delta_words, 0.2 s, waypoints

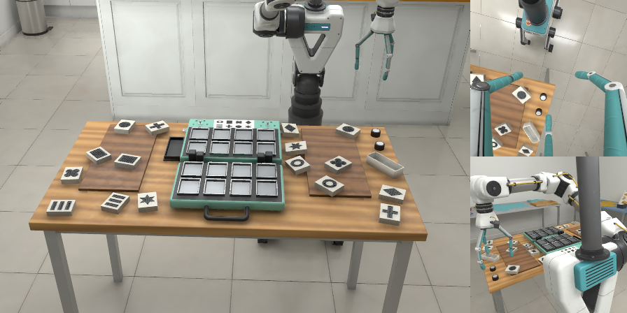R 521 766 1825, 0 100 1, 95 1 -31, 128, tips 0 -69 200, 62 36 200, -62 36 200. Base. Camera 976, 0 53 85, 100 0 0

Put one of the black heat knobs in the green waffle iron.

R left 2 down 73 near 82 tipnear 1 cw 14 close 35t500518500i484490500m516490500 B500500500
